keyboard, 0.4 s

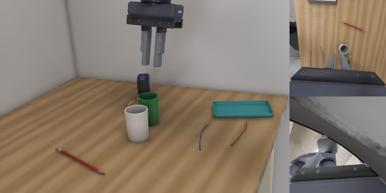R 743 94 751, 0 100 0, 99 0 17, 110. L -1 216 771, -14 98 -13, -86 -6 51, 18. Camera 1270, -3 36 93, 100 8 0

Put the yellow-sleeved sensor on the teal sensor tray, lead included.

L> a19 f23 w41 k4 e15 j2
